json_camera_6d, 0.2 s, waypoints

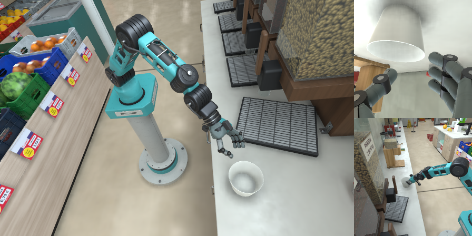R 203 112 658, 59 80 14, 67 -58 47, 37, tips 0 -27 122, 19 25 123, 0 25 123, -19 25 123. Camera 1629, -18 -61 -77
{"arm": {"position": [0.203, 0.112, 0.658], "rotation": [-0.454, 0.179, 0.873, 0.670, -0.577, 0.467], "gripper": 0.037, "thumb": [0.000, -0.027, 0.122], "index": [0.019, 0.025, 0.123], "middle": [0.000, 0.025, 0.123], "ring": [-0.019, 0.025, 0.123]}}

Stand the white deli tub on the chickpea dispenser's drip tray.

{"arm": {"position": [0.216, 0.120, 0.660], "rotation": [-0.454, 0.179, 0.873, 0.670, -0.577, 0.467], "gripper": 0.029, "thumb": [0.000, -0.022, 0.122], "index": [0.019, 0.020, 0.123], "middle": [0.000, 0.020, 0.123], "ring": [-0.019, 0.020, 0.123]}}
